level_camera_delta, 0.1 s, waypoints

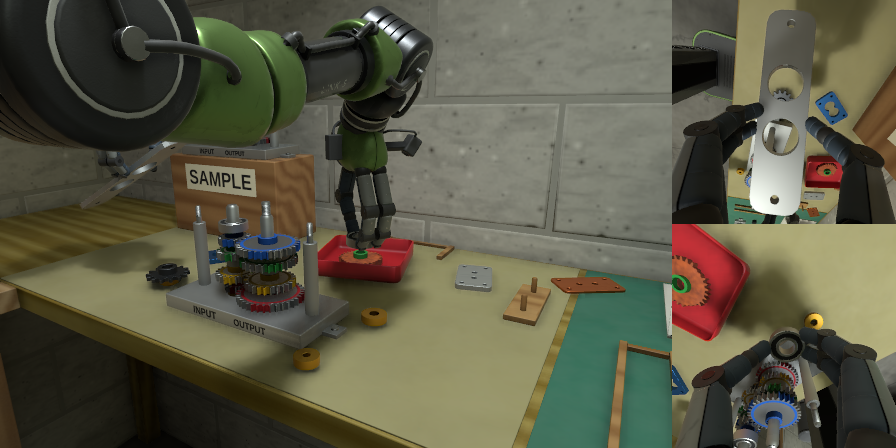R 30 178 612, 0 100 0, 40 0 -92, 30, tips 0 -22 143, 12 24 146, -12 25 146. L -312 96 732, 2 100 -4, 39 3 92, 47, tips 0 32 145, 12 -30 146, -12 -35 146. Base. Camera 286, 0 26 97, 100 2 0

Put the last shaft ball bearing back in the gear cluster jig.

R435455483500500500486t500532483i500471488m500469487 L500500500500500500485t500473491i500517495m500528491 B500500500
